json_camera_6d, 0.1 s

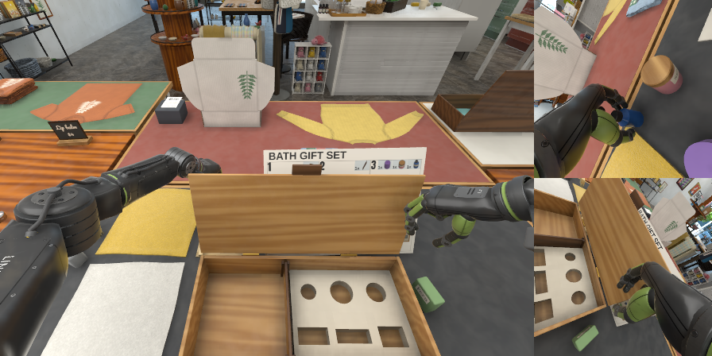R 310 110 479, -1 72 69, -70 -49 51, 30, tips 15 24 124, 24 70 126, 6 69 125, -10 40 66, -21 39 59. L -196 28 842, -19 63 75, -51 60 -62, 41, tips 15 -19 125, 24 -75 126, 6 -75 126, -10 -40 66, -22 -40 59. Base. Head 0 43. Camera 640, 0 -73 -68
{"right": {"position": [0.310, 0.110, 0.479], "rotation": [-0.710, 0.483, -0.512, -0.704, -0.493, 0.512], "gripper": 0.030, "thumb": [0.015, 0.024, 0.124], "index": [0.024, 0.070, 0.126], "middle": [0.006, 0.069, 0.125], "ring": [-0.010, 0.040, 0.066], "little": [-0.021, 0.039, 0.059]}, "left": {"position": [-0.196, 0.028, 0.842], "rotation": [0.842, 0.497, -0.209, -0.506, 0.595, -0.624], "gripper": 0.041, "thumb": [0.015, -0.019, 0.125], "index": [0.024, -0.075, 0.126], "middle": [0.006, -0.075, 0.126], "ring": [-0.010, -0.040, 0.066], "little": [-0.022, -0.040, 0.059]}, "base": [0.000, 0.000, 0.000], "head": [0.000, 0.750]}

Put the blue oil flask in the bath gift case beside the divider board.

{"right": {"position": [0.310, 0.110, 0.479], "rotation": [-0.710, 0.483, -0.512, -0.704, -0.493, 0.512], "gripper": 0.031, "thumb": [0.015, 0.023, 0.125], "index": [0.024, 0.070, 0.126], "middle": [0.006, 0.069, 0.125], "ring": [-0.010, 0.040, 0.066], "little": [-0.021, 0.040, 0.059]}, "left": {"position": [-0.197, 0.028, 0.842], "rotation": [0.842, 0.497, -0.209, -0.506, 0.595, -0.625], "gripper": 0.027, "thumb": [0.015, -0.028, 0.125], "index": [0.024, -0.070, 0.126], "middle": [0.006, -0.068, 0.125], "ring": [-0.010, -0.040, 0.066], "little": [-0.022, -0.040, 0.059]}, "base": [0.000, 0.000, 0.000], "head": [0.000, 0.749]}
